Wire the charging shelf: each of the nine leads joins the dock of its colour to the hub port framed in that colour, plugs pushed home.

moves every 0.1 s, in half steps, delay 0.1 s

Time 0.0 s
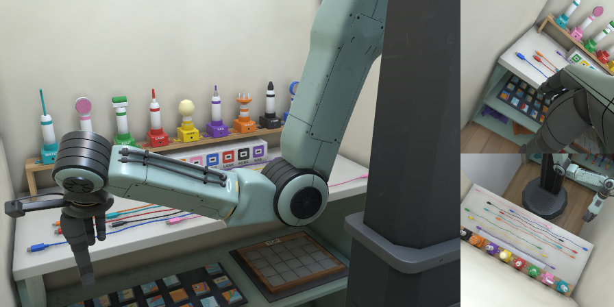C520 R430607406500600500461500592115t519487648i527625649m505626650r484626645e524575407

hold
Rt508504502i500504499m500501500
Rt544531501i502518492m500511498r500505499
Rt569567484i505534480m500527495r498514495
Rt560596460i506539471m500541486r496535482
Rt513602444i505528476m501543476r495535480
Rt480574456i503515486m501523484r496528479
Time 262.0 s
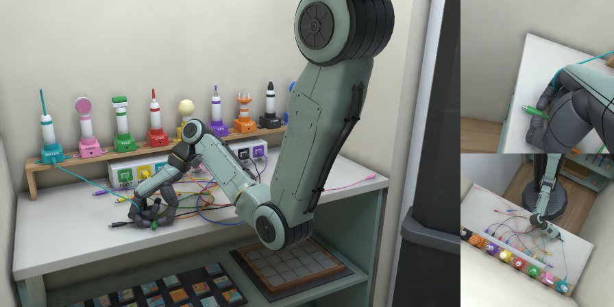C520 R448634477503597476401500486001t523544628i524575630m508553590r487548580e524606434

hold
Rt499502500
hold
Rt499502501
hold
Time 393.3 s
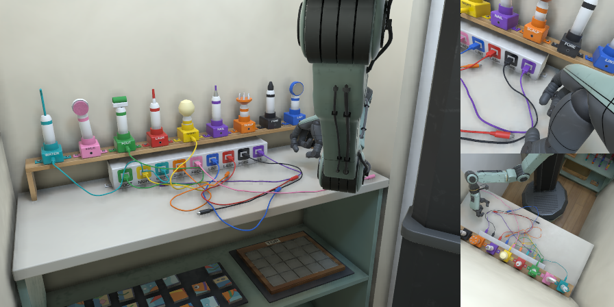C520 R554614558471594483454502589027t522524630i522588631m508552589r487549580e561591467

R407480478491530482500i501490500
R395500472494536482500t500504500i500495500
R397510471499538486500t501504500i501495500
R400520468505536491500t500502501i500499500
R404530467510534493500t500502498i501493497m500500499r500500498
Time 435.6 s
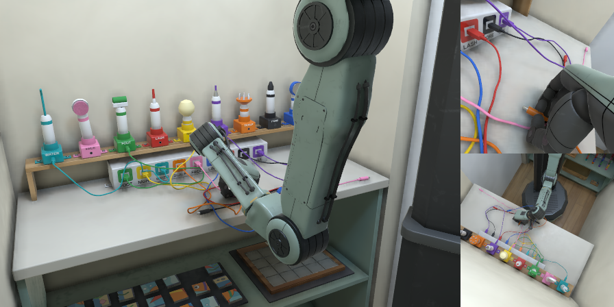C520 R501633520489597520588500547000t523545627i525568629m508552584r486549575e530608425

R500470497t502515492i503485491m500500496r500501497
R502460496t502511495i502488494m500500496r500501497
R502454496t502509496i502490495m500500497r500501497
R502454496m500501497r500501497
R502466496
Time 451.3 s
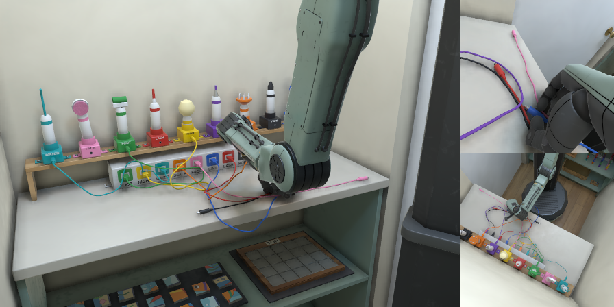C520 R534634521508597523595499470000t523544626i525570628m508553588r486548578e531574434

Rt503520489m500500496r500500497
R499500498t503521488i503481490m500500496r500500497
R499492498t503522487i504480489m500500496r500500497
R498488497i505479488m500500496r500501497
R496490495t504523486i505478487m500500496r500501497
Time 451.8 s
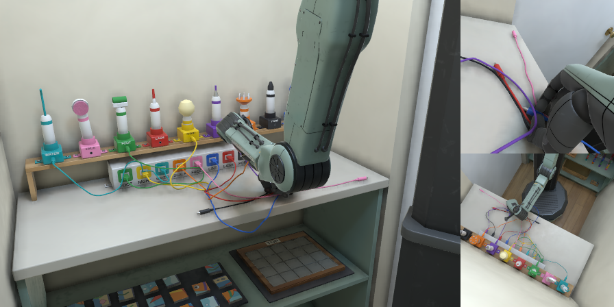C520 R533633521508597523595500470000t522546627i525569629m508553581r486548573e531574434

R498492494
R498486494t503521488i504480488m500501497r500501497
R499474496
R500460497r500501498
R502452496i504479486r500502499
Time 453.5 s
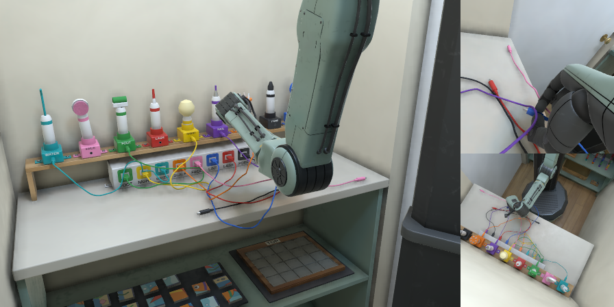C520 R533619519507597524596500471000t522546628i524569631m508554576r486552568e532575432

R503502488491482502500
R505504481487470503500
R505504476482462503500
R505506474480460500500
R505506474479458499500
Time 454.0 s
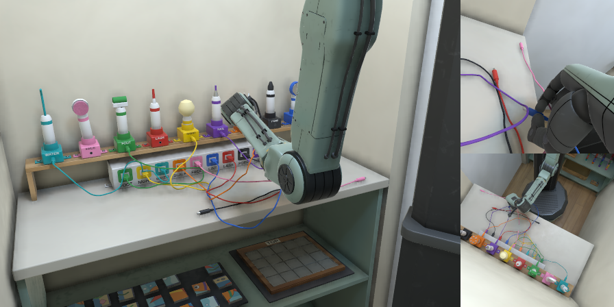C520 R534620514501599512600500496000t522546628i524569631m508554576r486552568e534576426

R505506474480462497500
R506506475482470496500
R504504479489482499500
R502504483496494498500
R500502490
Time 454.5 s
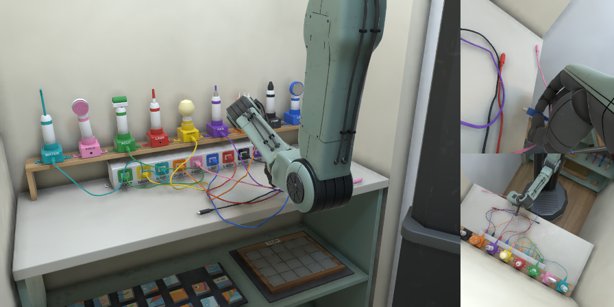C520 R535621507501600497597499523000t522546628i524569631m508554576r486552568e538577419

R500500497
hold
hold
hold
hold
hold
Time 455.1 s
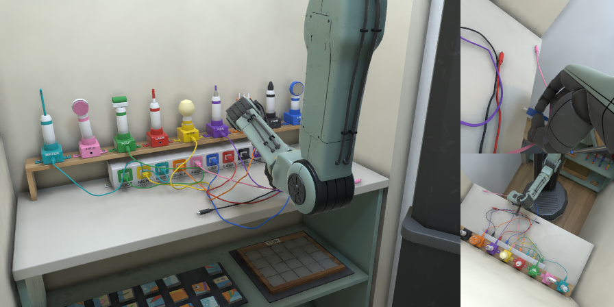C520 R535622506502600498597498523000t522546628i524569631m508554576r486552568e538577418

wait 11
R500496510502500503500
R501490524505498506500
R502482539507496510500
R505476549510496510500
R505470556513494510500
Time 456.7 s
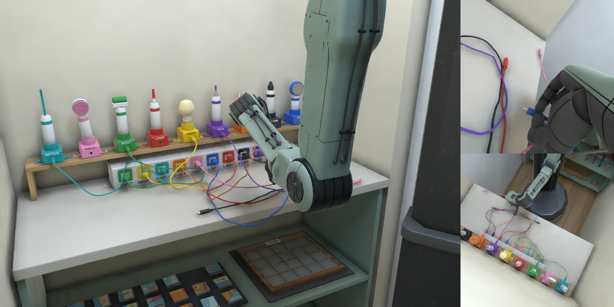C520 R535620510499600500597501524000t522546628i524569631m508554576r486552568e537577420

R506466564514492512500
R506462566515490513500
R504462565516490511500
R503462563517490509500
R505464559516492508500
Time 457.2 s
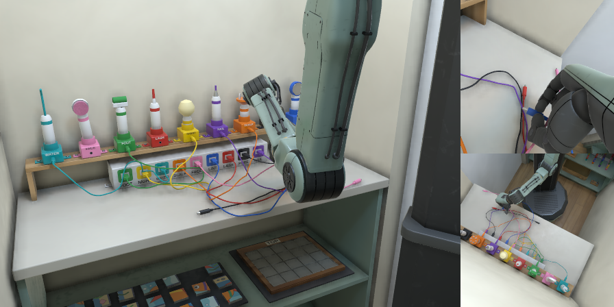C520 R536610529486598513594509533000t522546628i524569631m508554576r486552568e537576428

R505466549515492506500
R503474540512492506500
R503480530508496504500
R500486520507496502500
R500492510
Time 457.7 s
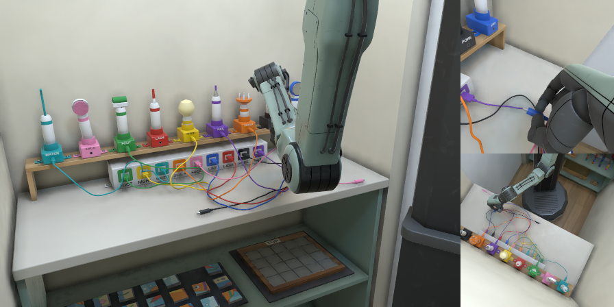C520 R537602542479595522591511540000t522546628i524569631m508554576r486552568e537575434

hold
hold
hold
hold
hold
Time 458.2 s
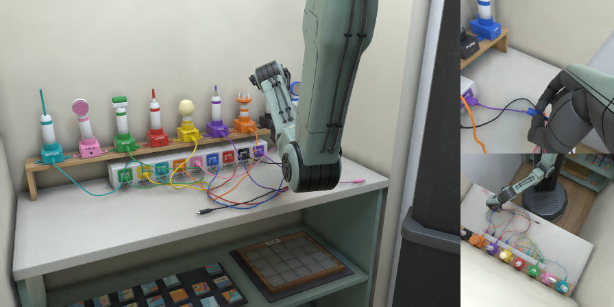C520 R537601544478595524590510542000t522546628i524569631m508554576r486552568e537575434

hold
R507498512
R518496527499502498500
R527492542
R534490554498500497500
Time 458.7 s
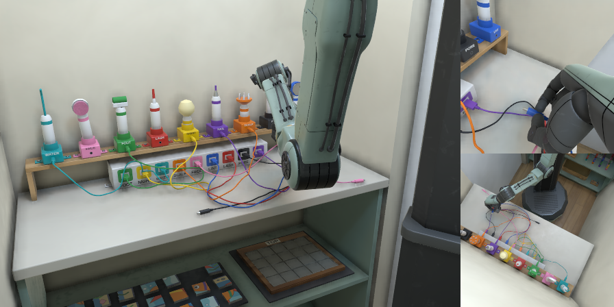C520 R539600547479595524591510541000t522546628i524569631m508554576r486552568e537574437

R543488566498498497500
R548488569496498498500
R550488572496500498500
R550490575496500498500
R548490576496498498500
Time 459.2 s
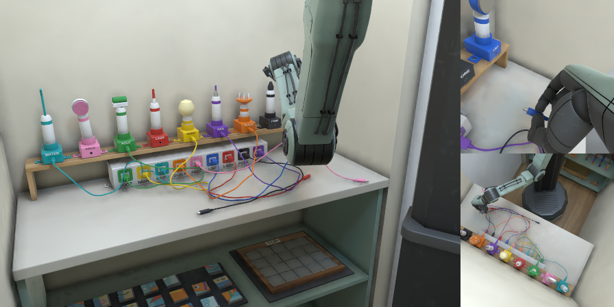C520 R551597565480596520590510542000t522546628i524569631m508554576r486552568e539568455

R548490576496498498500
R547496577496498498500
R543504576497498500500
R533518566497500502500
R524532555495502504500
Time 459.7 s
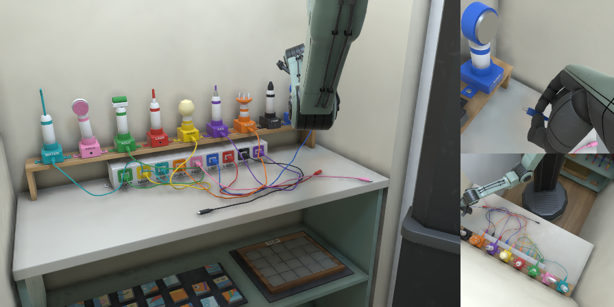C520 R564597586480597515590512543000t522546628i524569631m508554576r486552568e545554476

R512532546497502502500
R498522544498502501500
R488514540
R484506532
R489502519
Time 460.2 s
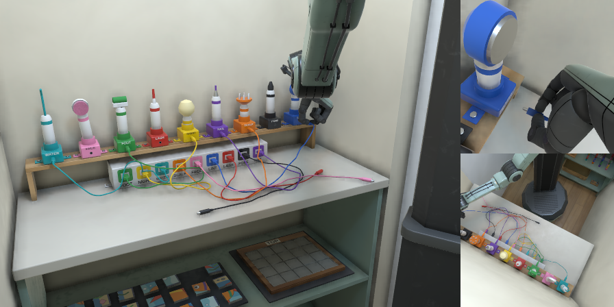C520 R566604599478597511590516541000t522546628i524569631m508554576r486552568e547539490

R495498509
R498498501500500500500
hold
hold
hold
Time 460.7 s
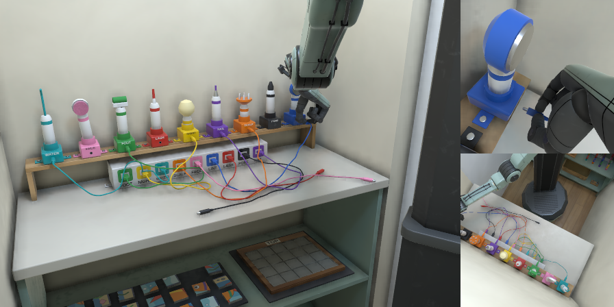C520 R565604602478597511590515541000t522546628i524569631m508554576r486552568e546536493

hold
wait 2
R497500502504502502500
R496502505507504502500
R495502506508504504500
R496500508508504504500
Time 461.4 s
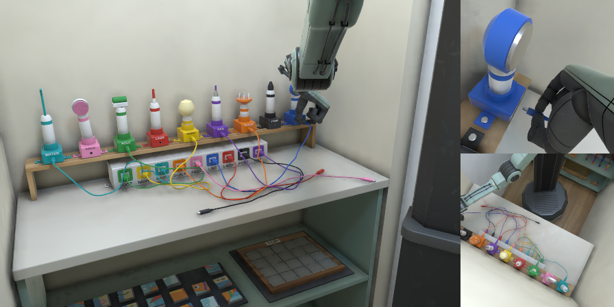C520 R565604602477596514590515540000t522546628i524569631m508554576r486552568e546537493

R498500504
R498500504
R496500505
R496498508
R496498508
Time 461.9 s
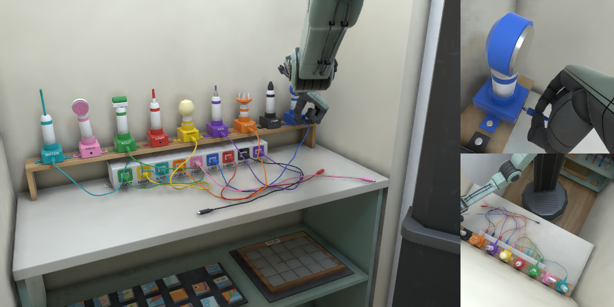C520 R564604604476595518591516539000t522546628i524569631m508554576r486552568e546537493

R498500507
R498500504
hold
hold
hold
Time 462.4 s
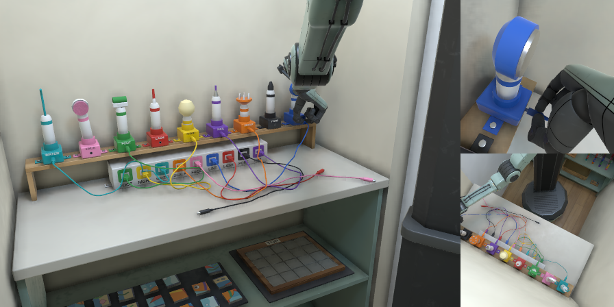C520 R563604606476595518591516539000t522546628i524569631m508554576r486552568e546534494

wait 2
R496498505501504502500
R493498508501508502500
R493498510500510500500
R491498512499510498500
R493498513
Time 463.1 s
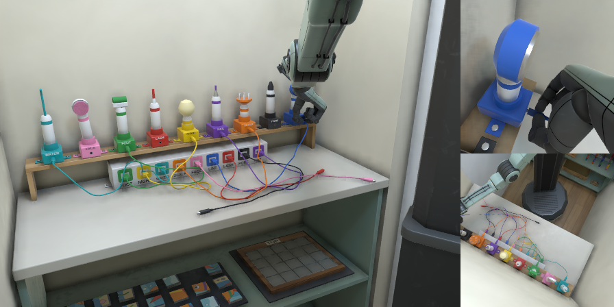C520 R563604606476595519592516534000t521547628i524569631m508554576r486552568e545532496

R495498514502502499500
R495496514
R493496513
hold
R493496513
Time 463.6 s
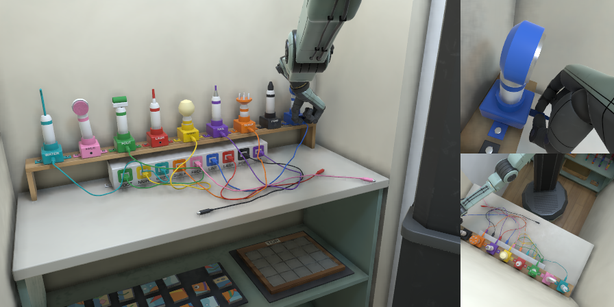C520 R562604607478595520594515532000t520547628i524569631m508554576r486552568e544527499

hold
hold
R496496508t503513494i502487493
R498496501t500501500i500499500
R498496501500500500500t500499500i500501500
hold
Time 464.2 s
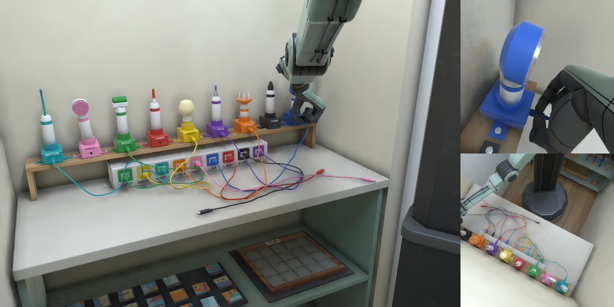C520 R562604607478595520594515532000t520547628i524569631m508554576r486552568e544530498

Rt501499499i500501499
Rt500498500
Rt500494500i499504499m500500501r500500501
R499500498t501493501i499506500m500499506r500498505
Rt502494501i499505500m500500507r500497508
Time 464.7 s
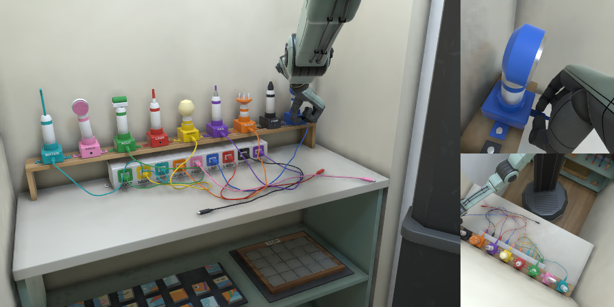C520 R562604608477595520594515532000t519544628i524572631m508554576r486552568e544529498

Ri500501500m500500507r500497508
Rm500500507r500499506
R502500499t501499500m500499506r500500504
R504500492i500499500
R508500484m500500502
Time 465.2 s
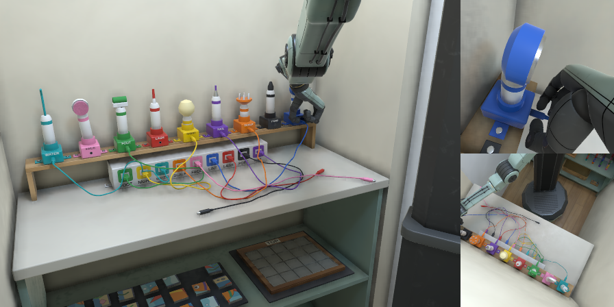C520 R562604607478595520594515532008t521538629i524576631m508553587r486549578e544530498

R510502477r500500501
R511500474
R511500474
R510500477
R507500487
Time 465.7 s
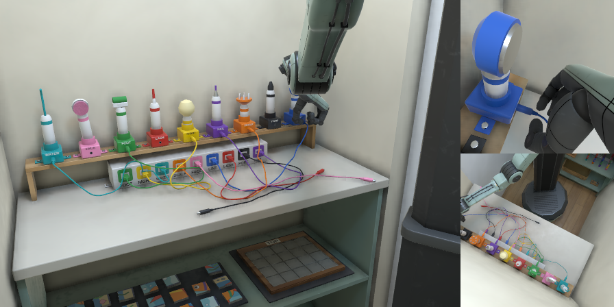C520 R565604601478595520594515532008t522537629i524575631m508552589r486549580e545540490

hold
R500500500
hold
R499496498
R502482496
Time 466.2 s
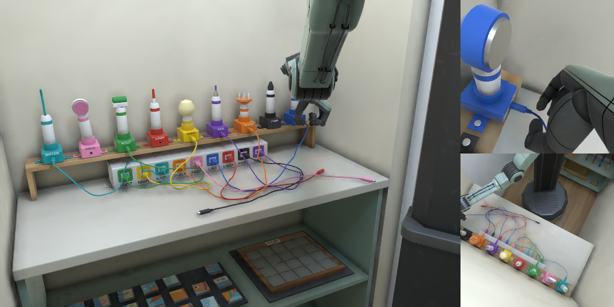C520 R566604600477595520594515532008t522537629i524575631m508552589r486549580e546542489

R504466489498502501500
R515458473497512502500
R525464453494524505500t500498500i500502500
R533492437489538506500t500495500i499505500
R537518426488552507500
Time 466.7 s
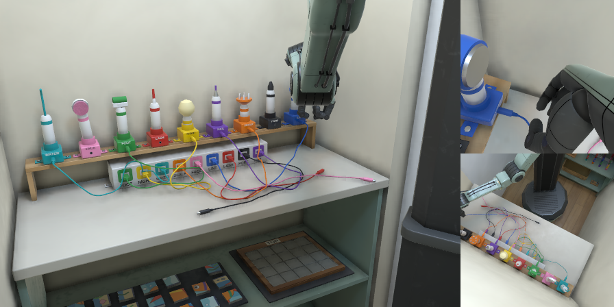C520 R568597595478595520595517525008t522537629i524575631m508552589r486549580e546545486

R537536424486558505500
R535542428487558503500
R535544428489558499500
R532546427490558493500
R531546428491558489500
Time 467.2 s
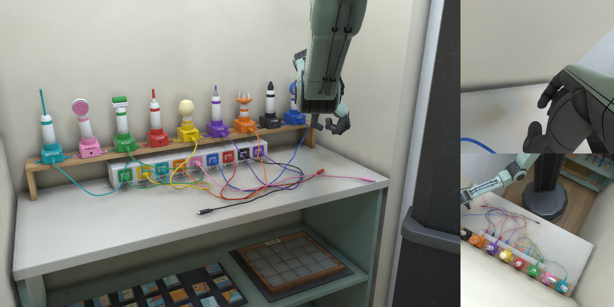C520 R579605574485597521593521469015t522532629i523580631m508553589r486549580e548549482

R530544427493558488500
R530542427493556485500
R528542428494552479500
R524534436497544480500
R517528447497536482500
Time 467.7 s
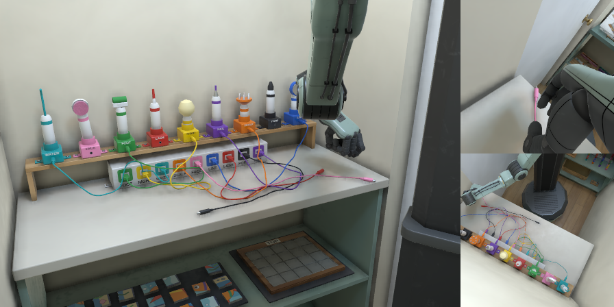C520 R588617554509598518565508425015t522532629i523580631m508553589r486549580e549551479

R514520459496528485500
R511514471499520488500
R506506485
R501502494499502498500
hold
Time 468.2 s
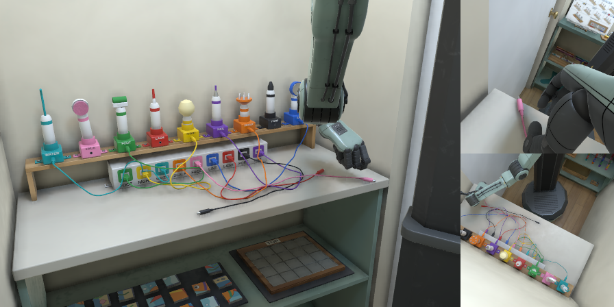C520 R593621543524596513547500411015t522532629i523580631m508553589r486549580e549553477

hold
R504518512501496502500
R507534520501492502500
R507538515500492500500
R504534509500494500500
